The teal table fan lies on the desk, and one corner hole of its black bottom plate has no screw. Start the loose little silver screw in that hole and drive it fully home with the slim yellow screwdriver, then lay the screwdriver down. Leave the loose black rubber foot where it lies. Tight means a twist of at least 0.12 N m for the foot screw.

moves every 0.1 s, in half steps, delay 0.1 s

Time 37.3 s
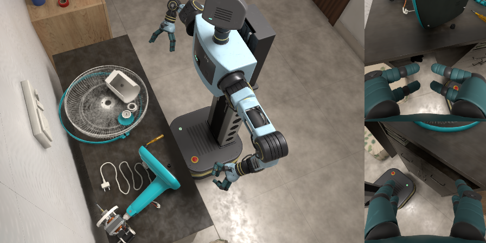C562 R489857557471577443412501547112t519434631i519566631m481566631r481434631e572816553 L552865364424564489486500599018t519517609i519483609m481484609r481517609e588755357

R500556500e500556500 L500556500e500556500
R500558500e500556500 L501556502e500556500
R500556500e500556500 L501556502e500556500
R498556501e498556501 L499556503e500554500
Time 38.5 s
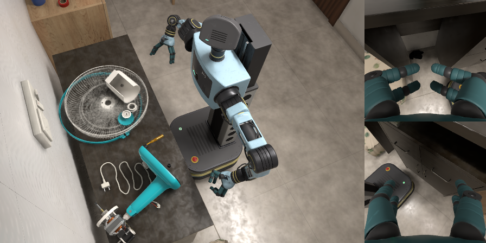C562 R489884557471577443412501547112t519434631i519566631m481566631r481434631e572844553 L552892364424564489486500599018t519517609i519483609m481484609r481517609e588782357

R500556500e500556500 L501554502e500554500
R500558500e500556500 L501558502e500558500
R500558500e500556500 L499558503e500558500
R500556500e500556500 L498556501e500556500
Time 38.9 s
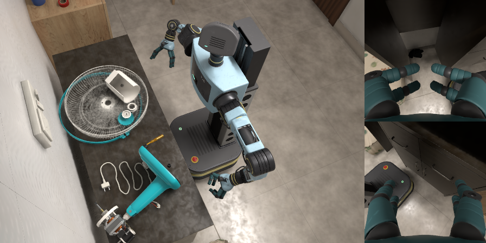C562 R489893557471577443412501547112t519434631i519566631m481566631r481434631e573853553 L552901364424564489486500599018t519517609i519483609m481484609r481517609e588791357

R500556500e500556500 L498554501e500554500
R501558502e500556500 L500554500e500554500
R499558503e498558501 L500556500e500556500
R499556503e499556503 L500554500e498554501
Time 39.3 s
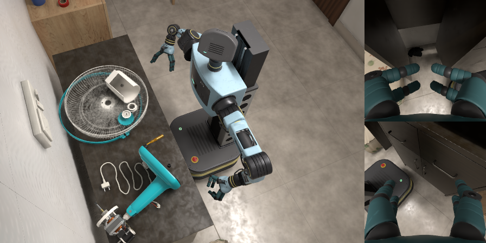C562 R489902557471577443412501547112t519434631i519566631m481566631r481434631e573862553 L552910364424564489486500599018t519517609i519483609m481484609r481517609e588800357

R498550501e499556503 L500548500e496548501
R500542500e501552502 L500540500e494540502
R500532500e501542502 L498532501e494532502
R500524500e501530502 L498524501e497524499
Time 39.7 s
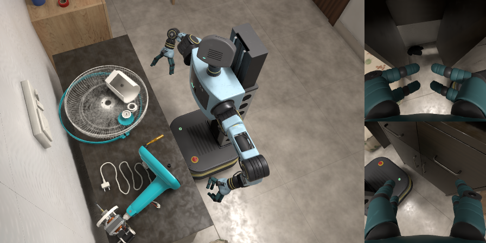C562 R489910557471577443412501547112t519434631i519566631m481566631r481434631e573870553 L552917364424564489486500599018t519517609i519483609m481484609r481517609e587807357

R498516501 L500516500
hold
hold
hold
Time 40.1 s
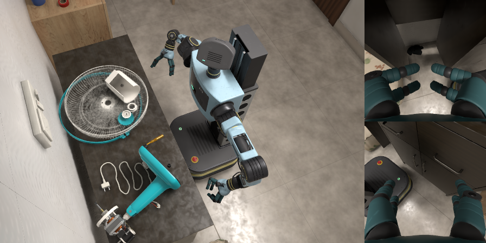C562 R489911557471577443412501547112t519434631i519566631m481566631r481434631e573872553 L552919364424564489486500599018t519517609i519483609m481484609r481517609e587809357

hold
R500502500 L498502501
R500508500e500508500 L498506501e500506500
R500514500e500514500 L498514501e500514500
R501524502e500524500 L501522502e498522501
R501532502e500532500 L501530502e500532500
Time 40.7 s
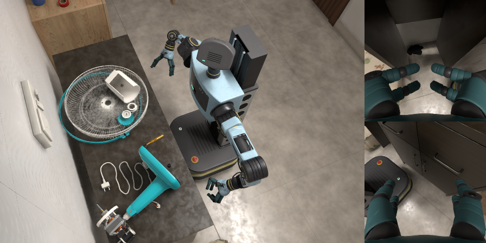C562 R489912557471577443412501547112t519434631i519566631m481566631r481434631e573873553 L552920364424564489486500599018t519517609i519483609m481484609r481517609e587810357

R501542502e500542500 L500540500e500540500
R500550500e500550500 L500548500e500548500
R498558501e498556501 L500558500e500556500
R498564501e498558501 L500564500e504564499
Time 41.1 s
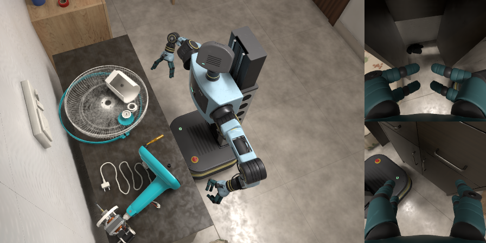C562 R489919557471577443412501547112t519434631i519566631m481566631r481434631e573881553 L552927364424564489486500599018t519517609i519483609m481484609r481517609e587818357

R498570501e497560499 L498570501e506570498
R500568500e499558498 L498566501e504566499
R500562500e499558498 L499562503e502562499
R500558500e500556500 L501556502e500556500
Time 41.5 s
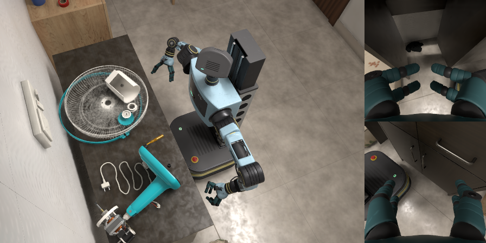C562 R489930557471577443412501547112t519434631i519566631m481566631r481434631e573891553 L552938364424564489486500599018t519517609i519483609m481484609r481517609e588829357

R500556500e500556500 L500554500e500554500
R500556500e500556500 L500556500e500554500
R500558500e500556500 L498556501e500556500
R500556500e500556500 L498556501e498556501
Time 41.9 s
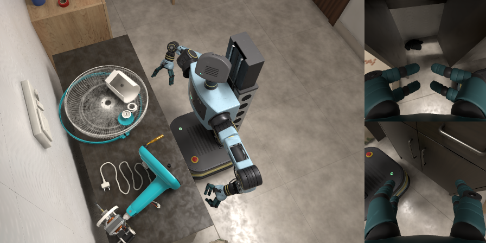C562 R489939557471577443412501547112t519434631i519566631m481566631r481434631e573900553 L552947364424564489486500599018t519517609i519483609m481484609r481517609e588838357

R500558500e500558500 L500556500e500556500
R500558500e498558501 L500558500e500558500
R501558502e498558501 L500556500e500556500
R499556503e498558501 L500554500e498554501
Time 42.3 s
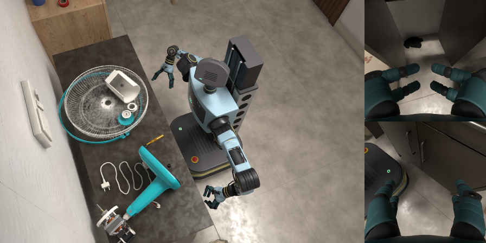C562 R489949557471577443412501547112t519434631i519566631m481566631r481434631e573909552 L552957364424564489486500599018t519517609i519483609m481484609r481517609e588848357

R498558501e498558501 L500556500e500556500
R498558501e498556501 L500556500e500556500
R500556500e500554500 L499556503e500556500
R500554500e500554500 L498554501e500554500
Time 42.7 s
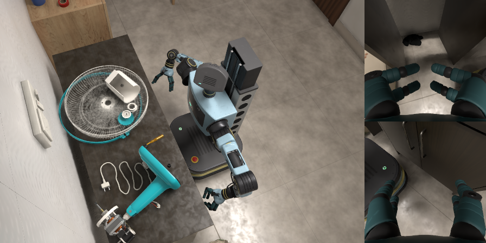C562 R489958557471577443412501547112t519434631i519566631m481566631r481434631e572919553 L552966364424564489486500599018t519517609i519483609m481484609r481517609e588857357

R500554500e500554500 L498552501e498552501
R500556500e500556500 L500556500e500556500
R500556500e500556500 L500556500e500556500
R500558500e500556500 L500558500e500558500
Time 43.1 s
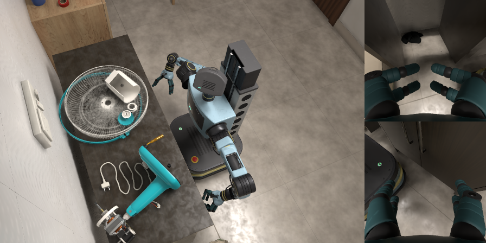C562 R489967557471577443412501547112t519434631i519566631m481566631r481434631e573927552 L552975364424564489486500599018t519517609i519483609m481484609r481517609e588866357

R500556500e500556500 L500554500e500554500
R500558500e498556501 L500556500e500556500
R500558500e498556501 L500556500e500556500
R500558500e498556501 L500558500e500558500
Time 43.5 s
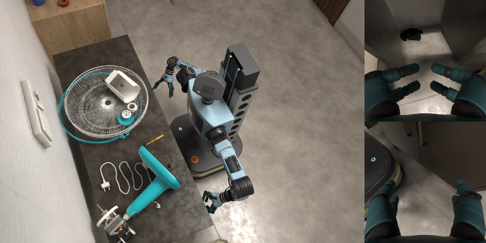C562 R489976557471577443412501547112t519434631i519566631m481566631r481434631e573936552 L552984364424564489486500599018t519517609i519483609m481484609r481517609e588875357

R500556500e498556501 L501556502e500556500
R501554502e498556501 L501554502e500554500
R501554502e498556501 L500552500e498552501
R498554501e499556503 L500554500e498552501
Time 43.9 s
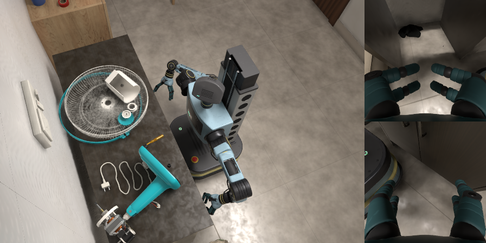C562 R489985557471577443412501547112t519434631i519566631m481566631r481434631e573946552 L552993364424564489486500599018t519517609i519483609m481484609r481517609e588884357

R498558501e499558503 L498556501e500556500
R500558500e498558501 L498558501e500558500
R500560500e500558500 L500558500e500558500
R500558500e500558500 L500558500e500558500
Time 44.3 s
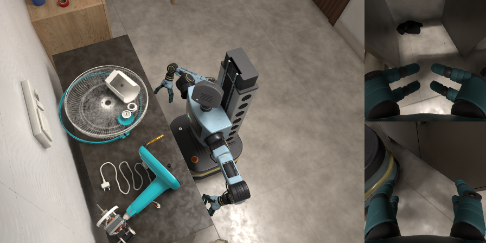C562 R489994557471577443412501547112t519434631i519566631m481566631r481434631e573955553 L552999364424564489486500599018t519517609i519483609m481484609r481517609e588893357

R500556500e501558502 L500554500e498554501
R500550500e501558502 L500548500e496548501
R500542500e501552502 L500540500e494540502
R500532500e499540503 L500532500e496532501
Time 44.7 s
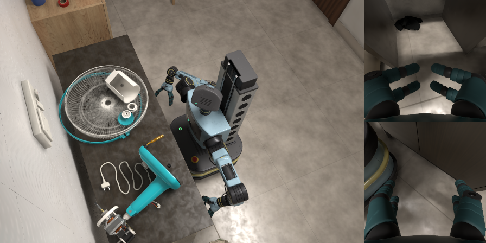C562 R489999557471577443412501547112t519434631i519566631m481566631r481434631e573964553 L552999364424564489486500599018t519517609i519483609m481484609r481517609e587901357

R500524500e498526501 L500522500e498522501
L500514500
hold
hold
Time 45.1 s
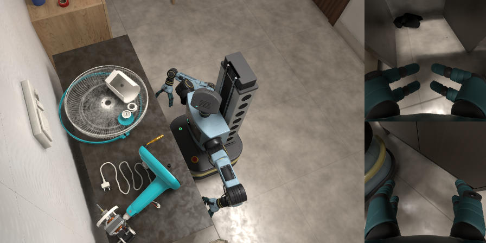C562 R489999557471577443412501547112t519434631i519566631m481566631r481434631e573967553 L552999364424564489486500599018t519517609i519483609m481484609r481517609e587904357

hold
hold
L482506504500506500500
L465512508499512504500
L439520513500520506500
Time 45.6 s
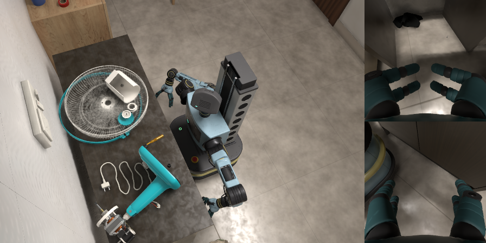C562 R489999557471577443412501547112t519434631i519566631m481566631r481434631e573967553 L551999364424564490487500599018t519517609i519483609m481484609r481517609e587905357

L421528518501524508500
L403534520501530510500
L391538522500534513500
L384540525500536513500
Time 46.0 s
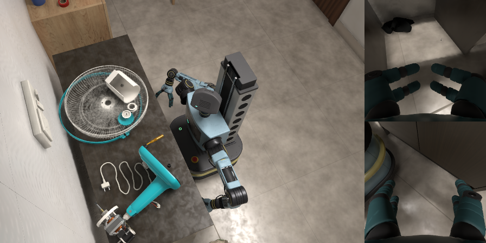C562 R489999557471577443412501547112t519434631i519566631m481566631r481434631e573967553 L541999367420560500499499600018t519517609i519483609m481484609r481517609e589910356

L380540526500538513500
L380540526502538512500
L380540526501534510500
L382542527499526509500
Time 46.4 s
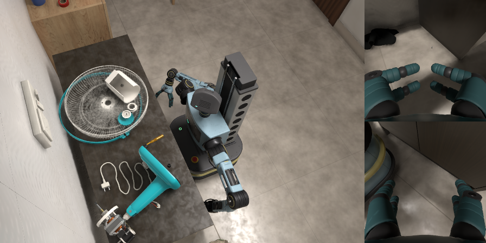C562 R489999557471577443412501547112t519434631i519566631m481566631r481434631e573967553 L519999373418553520523499597018t519517609i519483609m481483609r481517609e594929356

L384546533498518505500
L386548539499510503500
L387548545e454604519
L388548549500502500500e435590515
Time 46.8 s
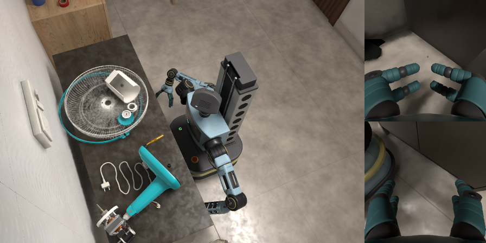C562 R489999557471577443412501547112t519434631i519566631m481566631r481434631e573967553 L500999379418550528533500595018t519517609i519483609m481483609r481517609e592948360

L389548551e420580514
L394548549e414570516
L402548546e414562520
L416544539
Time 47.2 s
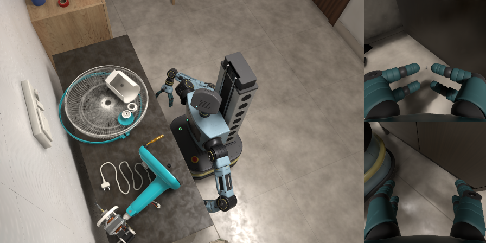C562 R489999557471577443412501547112t519434631i519566631m481566631r481434631e573967553 L483999386418550529533500594018t519517609i519483609m481483609r481517609e579960363

L432540529
L452532519
L468524511
L483514506
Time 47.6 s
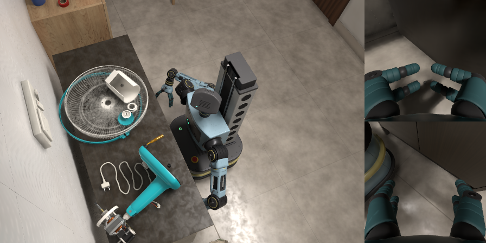C562 R489999557471577443412501547112t519434631i519566631m481566631r481434631e573967553 L472999391418550529533500594018t519517609i519483609m481483609r481517609e569966367

hold
L498502501
hold
hold
L500502500
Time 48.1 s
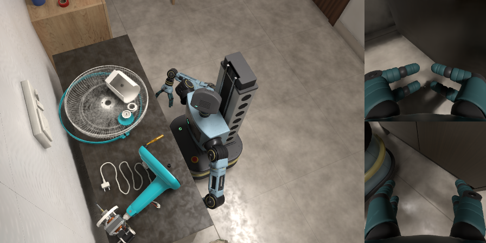C562 R489999557471577443412501547112t519434631i519566631m481566631r481434631e573967553 L471999392418550529533500594018t519517609i519483609m481483609r481517609e568967367

L500506500
L498510501
L498512501
L496514501
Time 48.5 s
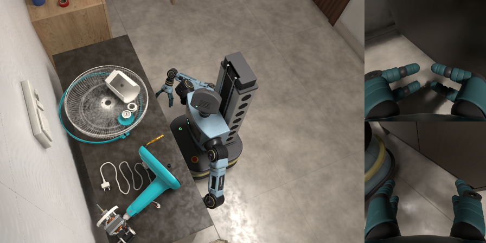C562 R489999557471577443412501547112t519434631i519566631m481566631r481434631e573967553 L470999392418550529533500594018t519517609i519483609m481483609r481517609e568968368

L496514501
L496514501
L497514499
L498514501
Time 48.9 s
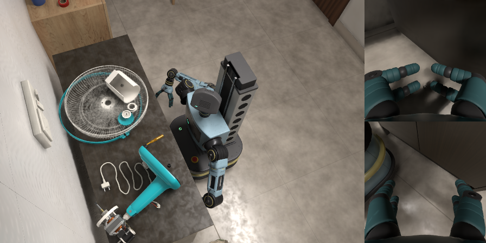C562 R489999557471577443412501547112t519434631i519566631m481566631r481434631e573967553 L470999392418550529533500594018t519517609i519483609m481483609r481517609e566969369

L497514499
L498512501
L498512501
L498510501e486502503
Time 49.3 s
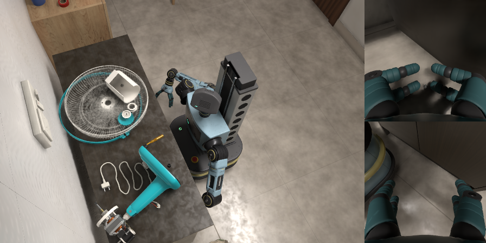C562 R489999557471577443412501547112t519434631i519566631m481566631r481434631e573967553 L469999392418550529533500594018t519517609i519483609m481483609r481517609e565970370

L498508501e488500502
L497506499e490500501
L498504501e494502502
Le496502501
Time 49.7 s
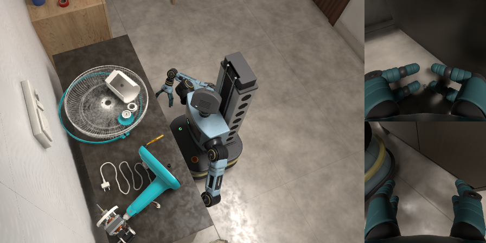C562 R489999557471577443412501547112t519434631i519566631m481566631r481434631e573967553 L469999392418550529533500594018t519517609i519483609m481484608r481517608e563970370

L500500500m500500501
Lr500500501
hold
hold
Lm500499501
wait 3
Lt500496500i500503501m500503501r500496501
L500498500t500495500i500505500m500505500r500495500
Lt500495500i500505500r500495500
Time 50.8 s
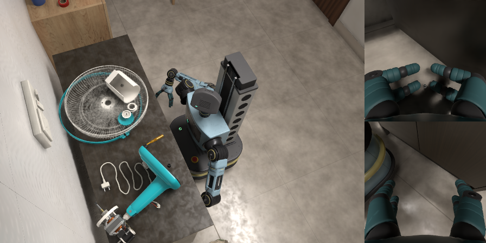C562 R489999557471577443412501547112t519434631i519566631m481566631r481434631e573967553 L469999392419551529533500594013t519514609i519485609m481485610r481515610e563970370

Lt500495500i500505500m500505500r500495500
Lt500495500i500505500m500505500r500495500
Lt500495500i500505500m500505500r500495500
L500500500t500495500i500505500m500505500r500495500
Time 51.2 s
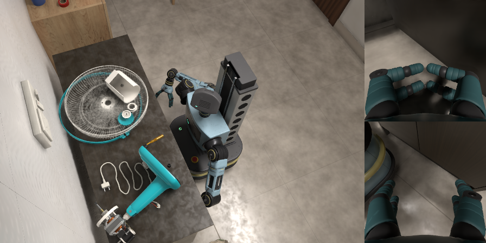C562 R489999557471577443412501547112t519434631i519566631m481566631r481434631e573967553 L469999392418550529533500594001t519508609i519491609m481491609r481509609e563970370

Lt500498500i500503500m500503500r500497500
Lt500499499i500502499m500502498r500498498
Lt500500498i500501498
hold
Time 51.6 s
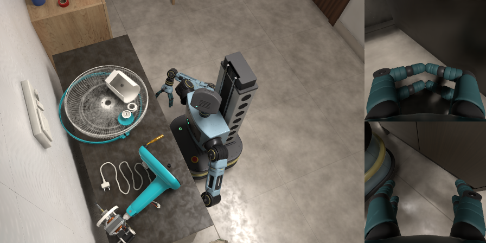C562 R489999557471577443412501547112t519434631i519566631m481566631r481434631e573967553 L469999392418550529533500594000t519507609i519493609m481492610r481508609e563970370

L500496500t500500499
L500494500
L500488500
L500486500
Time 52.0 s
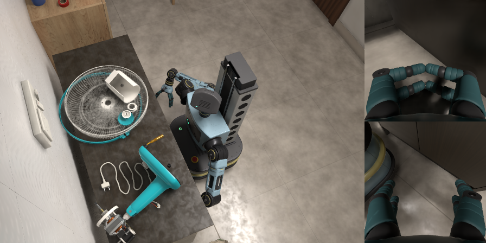C562 R489999557471577443412501547112t519434631i519566631m481566631r481434631e573967553 L469999392418550529533500594000t519507608i519493608m481492609r481508609e563970370

L500482500
L500482500
L500486500
hold
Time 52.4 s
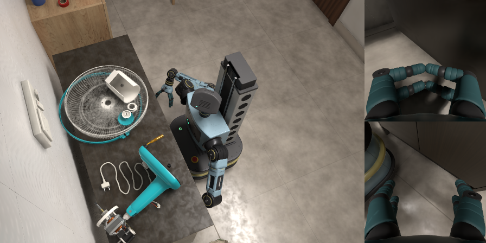C562 R489999557471577443412501547112t519434631i519566631m481566631r481434631e573967553 L469999392418550528533500594000t519507608i519493608m481492609r481508609e565968369

hold
hold
L506488498
L513478495
L524462491
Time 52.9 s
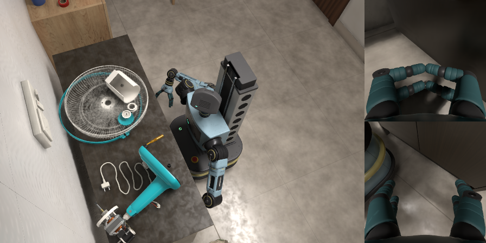C562 R489999557471577443412501547112t519434631i519566631m481566631r481434631e573967553 L470999392418550528533500594000t519507608i519493608m481492609r481508609e566967368

L536454487500498500500
L551448482500496500500
L566446476500494500500
L584448468499492498500
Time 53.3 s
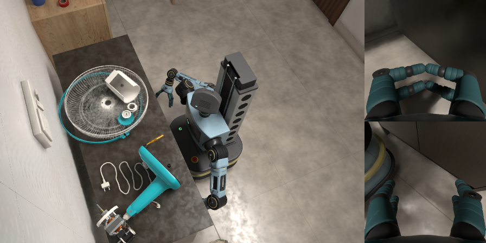C562 R489999557471577443412501547112t519434631i519566631m481566631r481434631e573967553 L476999390418551527531500595000t519507608i519493608m481492609r481508609e576962364

L597452461499490496500
L607456455501486496500
L611458454501486496500
L613458453499484496500
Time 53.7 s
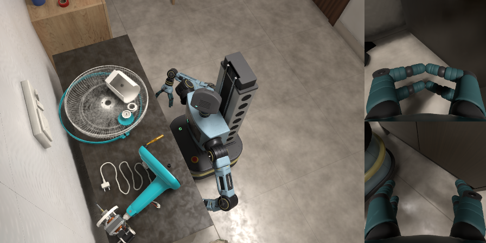C562 R489999557471577443412501547112t519434631i519566631m481566631r481434631e573967553 L491999383418553522525500597000t519507608i519493608m481492609r481508609e591951361

L612458456499484496500
L613460459498482494500
L614462461500480494500
L617462464499476492500
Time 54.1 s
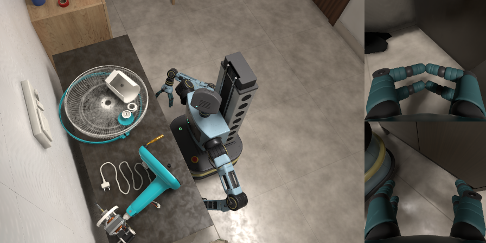C562 R489999557471577443412501547112t519434631i519566631m481566631r481434631e573967553 L509999375418556514516500599000t519507608i519493608m481492609r481508609e594933357

L618464468500474489500
L620464472500472489500
L620464472500470487500t500498499i500503498m500504497r500496497
L613466472499470490500
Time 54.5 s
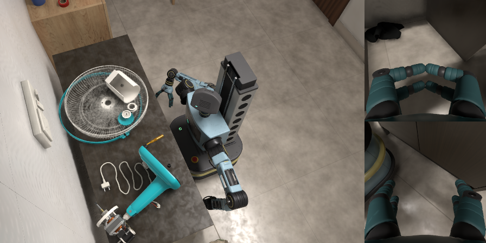C562 R489999557471577443412501547112t519434631i519566631m481566631r481434631e573967553 L528999370420560503503499600000t519507608i519493608m481492609r481508609e589916355

L606468475499472490500t500499499i500501499m500502498r500498498
L592472478499476492500t500499500r500499499
L579476482499480492500t500499500m500502499
L561480487500484494500t500499500m500502499r500498499
